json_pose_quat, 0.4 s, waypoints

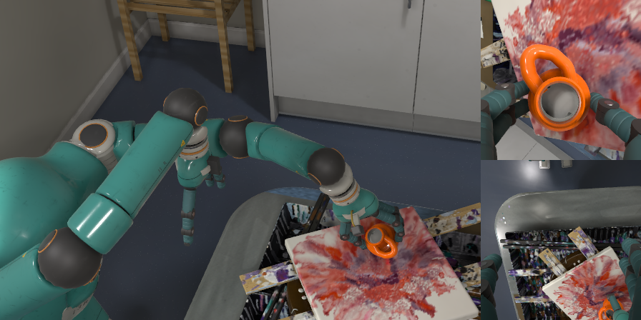R 439 28 376, 0 0 -100, 0 100 0, 126, tips 0 -75 146, 12 74 147, -12 74 147. L 745 194 192, 44 13 -89, -86 -22 -46, 59, tips 0 37 145, 12 -38 147, -12 -40 147. Camera 871 -807 1339, -28 68 -67, 95 31 -8
{"right": {"position": [0.439, 0.028, 0.376], "rotation": [0.000, 0.000, -1.000, 0.000], "gripper": 0.126, "thumb": [0.000, -0.075, 0.146], "index": [0.012, 0.074, 0.147], "middle": [-0.012, 0.074, 0.147]}, "left": {"position": [0.745, 0.194, 0.192], "rotation": [0.192, -0.768, 0.595, -0.141], "gripper": 0.059, "thumb": [0.000, 0.037, 0.145], "index": [0.012, -0.038, 0.147], "middle": [-0.012, -0.040, 0.147]}}

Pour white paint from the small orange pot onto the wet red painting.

{"right": {"position": [0.438, 0.028, 0.376]}, "left": {"position": [0.758, 0.179, 0.196], "rotation": [0.322, -0.723, 0.597, -0.130], "gripper": 0.044, "thumb": [0.000, 0.019, 0.141], "index": [0.012, -0.022, 0.145], "middle": [-0.012, -0.027, 0.145]}}
